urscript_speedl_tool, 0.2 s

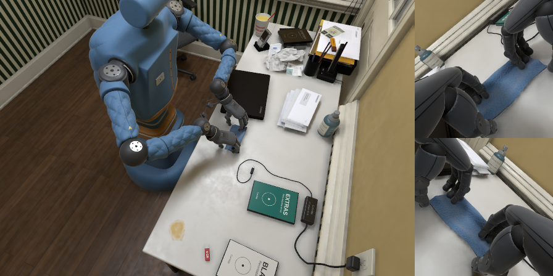R 93 1007 649, 8 100 6, 100 -8 -1, 35, tips 16 20 124, 26 72 125, 6 72 124, -15 73 121. L 134 1007 767, 4 100 -9, -87 8 48, 39, tips 17 -19 124, 26 -74 125, 6 -75 125, -15 -75 121. Camera 1025, 0 82 57, 100 0 0

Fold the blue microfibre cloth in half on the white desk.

speedl(in_tool([0.000, -0.001, 0.003, 0.00, 0.00, 0.00]), a=5) # right
rq_move(166) # right
set_thumb([0.006, 0.008, -0.001]) # right
set_index([0.000, 0.000, 0.000]) # right
set_middle([0.000, 0.000, 0.000]) # right
set_ring([0.000, 0.000, 0.000]) # right
speedl(in_tool([0.001, 0.003, 0.003, 0.00, 0.00, 0.00]), a=5) # left
rq_move(151) # left
set_thumb([0.000, 0.000, 0.000]) # left
set_index([0.000, 0.000, 0.000]) # left
set_middle([0.000, 0.000, 0.000]) # left
set_ring([0.000, 0.000, 0.000]) # left
